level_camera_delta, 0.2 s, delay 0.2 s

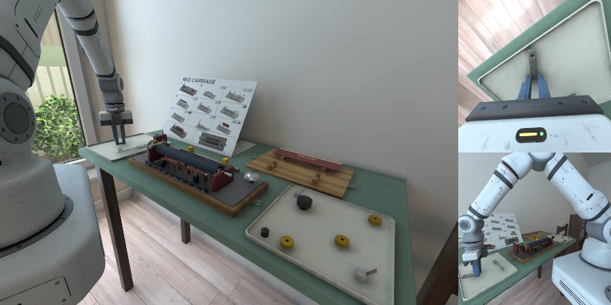R -430 290 810, 0 100 -1, 90 0 44, 13. Base. Camera 307, 1 37 93, 100 -4 0

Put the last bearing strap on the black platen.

R506464495500506500487
